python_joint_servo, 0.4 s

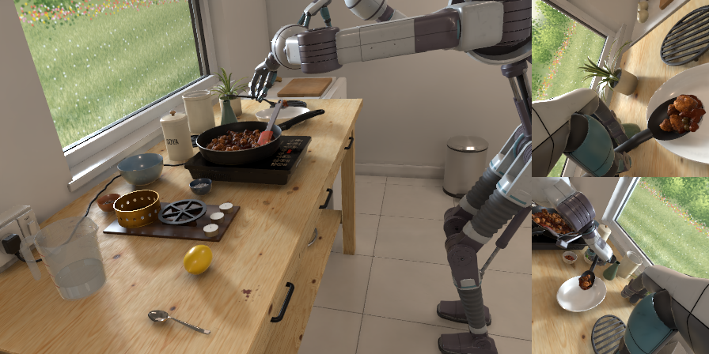R joints 73 57 -21 106 80 -92 -2, 681 -366 1214, 0 -1 -100, 82 58 -1, 119, tips 21 -14 152, 30 130 154, 6 130 155. L joints 107 20 -93 87 45 -62 27, 866 -67 1030, 33 32 -89, -73 68 -3, 13, tips 22 -38 154, 30 -71 155, 7 -72 154. Torso joints 497. Base. Camera 260 1503 1461, 33 -84 -43, -94 -32 -10
right.servo_j([1.277, 1.003, -0.371, 1.853, 1.388, -1.603, -0.035])
right.gripper.move(0.119)
right.move_thumb(0.021, -0.014, 0.152)
right.move_index(0.030, 0.130, 0.154)
right.move_middle(0.006, 0.130, 0.155)
left.servo_j([1.860, 0.355, -1.620, 1.512, 0.778, -1.076, 0.479])
left.gripper.move(0.013)
left.move_thumb(0.022, -0.038, 0.154)
left.move_index(0.030, -0.071, 0.155)
left.move_middle(0.007, -0.072, 0.154)
torso.move(0.497)
base.move(0.000, 0.000, 0.000)

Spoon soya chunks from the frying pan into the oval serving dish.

right.servo_j([1.276, 1.004, -0.370, 1.854, 1.389, -1.602, -0.036])
left.servo_j([1.912, 0.252, -1.777, 1.604, 0.439, -1.309, 0.585])
left.gripper.move(0.000)
left.move_thumb(0.025, -0.055, 0.149)
left.move_index(0.029, -0.058, 0.150)
left.move_middle(0.007, -0.070, 0.153)
